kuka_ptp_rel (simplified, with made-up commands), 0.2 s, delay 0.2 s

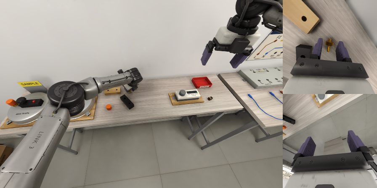R joints 123 28 -111 68 -61 97 -144, 609 -213 368, 0 0 -100, 0 -100 0, 94. L joints 89 15 -109 58 74 -75 99, 710 179 39, 26 32 -91, 78 -63 0, 41. Torso joints 298. Base. Camera 235 12 591, 62 10 -78, 16 -99 0

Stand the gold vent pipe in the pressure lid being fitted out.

L: PTP_REL {A1 -0.25, A2 0.06, A3 -0.02, A4 0.04, A5 -0.20, A6 0.17, A7 0.12}
